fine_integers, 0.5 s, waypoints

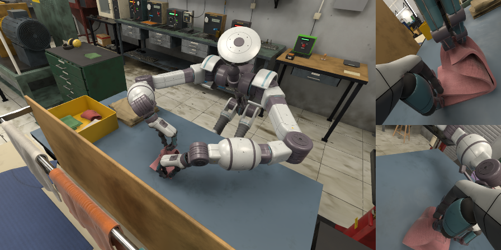R 759 -40 115, 0 0 -100, -25 97 0, 1, tips 22 48 152, 29 70 154, 5 70 153. L 843 36 23, 5 -13 -99, -42 90 -14, 7, tips 21 -44 152, 30 -72 154, 6 -71 154. Base. Camera 1312 462 825, -65 -45 -61, -60 80 5
75883,-3991,11496,3991,-31160,-34,130,2173,4841,15241,2916,7037,15424,527,6985,15339,84272,3619,2309,-6729,30352,-2096,693,2110,-4434,15212,2995,-7195,15390,582,-7139,15437,0,0,0

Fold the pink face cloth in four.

78308,-3346,10179,4101,-31121,-28,0,2426,7391,14206,2892,5192,14650,609,6130,14949,84251,3778,2099,-6746,30336,-2272,979,2108,-4211,15279,2999,-7196,15480,580,-7129,15439,15,31,1
